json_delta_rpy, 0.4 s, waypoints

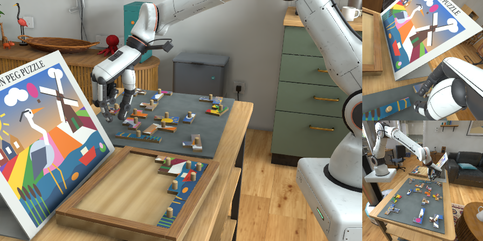R 680 -243 831, -1 1 -100, 88 47 0, 4, tips 21 48 177, 22 84 179, 9 62 105, -14 57 94, -30 55 85. Base. Camera 555 983 1301, -5 -93 -37, -100 4 3

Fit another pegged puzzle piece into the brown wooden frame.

{"arm": {"position": {"x": 66.5, "y": -4.1, "z": -7.0}, "rotation": {"roll": -0.6, "pitch": -0.7, "yaw": 1.9}, "grip": 0.02, "thumb": {"thumb_x": 0.1, "thumb_y": -0.4, "thumb_z": 0.0}, "index": {"index_x": -0.1, "index_y": 0.0, "index_z": 0.0}, "middle": {"middle_x": -0.1, "middle_y": 0.0, "middle_z": 0.1}, "ring": {"ring_x": -0.1, "ring_y": 0.2, "ring_z": -0.3}, "little": {"little_x": -0.2, "little_y": 0.1, "little_z": 0.1}}, "base": {"forward": 0.0, "left": 0.1, "turn_left": 0.0}}
